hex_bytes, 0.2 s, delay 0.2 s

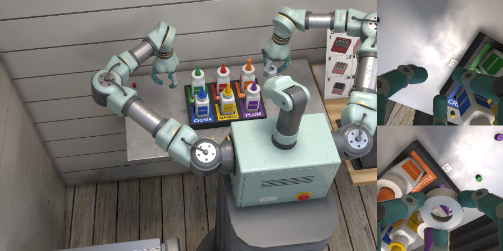R 278 1299 1183, -11 99 1, 46 5 -89, 42, tips 0 -27 146, 26 16 146, -26 15 146. L -105 1325 1152, 1 100 2, 42 -3 91, 33, tips 0 24 146, 21 -13 146, -21 -12 147. Base. Camera 1497, -2 81 58, 100 2 0

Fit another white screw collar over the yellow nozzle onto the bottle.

6056E373C7BA7C64E7CF38008008008008008008008008009949629117F07F441EC42800800800800800800800800800800800800
